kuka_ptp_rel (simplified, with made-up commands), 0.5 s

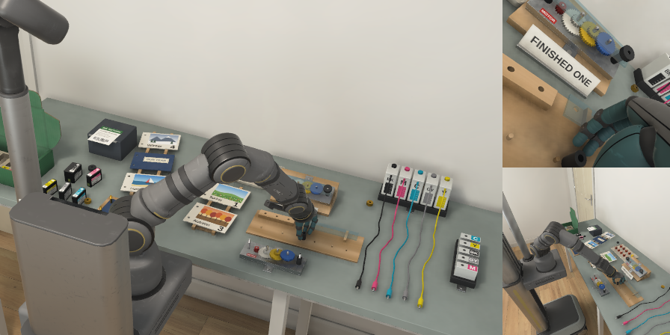R joints 65 44 26 100 14 8 -47, 463 -311 26, -1 0 -100, 96 -30 0, 22, tips 13 22 104, 20 57 105, 5 57 105. Torso joints 534. Base. Camera -894 -551 1166, 79 24 -56, 33 -94 7

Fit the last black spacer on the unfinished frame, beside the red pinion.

GRIP(12.6)
SET_thumb({thumb_x 0.0, thumb_y 3.6, thumb_z 0.5})
SET_index({index_x 0.1, index_y -7.5, index_z 0.5})
SET_middle({middle_x 0.0, middle_y -4.5, middle_z 1.2})
